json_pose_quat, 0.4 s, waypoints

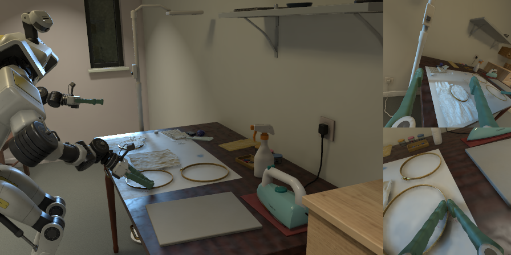R 540 -371 760, 76 -7 -64, -9 -100 0, 1. L 393 449 951, 93 -35 -7, -33 -92 21, 124. Camera 335 -1779 1379, 25 93 -27, 96 -27 -3
{"right": {"position": [0.540, -0.371, 0.760], "rotation": [0.018, 0.905, -0.039, 0.423], "gripper": 0.001}, "left": {"position": [0.393, 0.449, 0.951], "rotation": [0.192, 0.729, -0.057, 0.655], "gripper": 0.124}}

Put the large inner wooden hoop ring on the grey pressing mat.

{"right": {"position": [0.542, -0.381, 0.796], "rotation": [0.019, 0.905, -0.041, 0.424], "gripper": 0.000}, "left": {"position": [0.403, 0.416, 0.939], "rotation": [0.188, 0.744, -0.074, 0.637], "gripper": 0.109}}
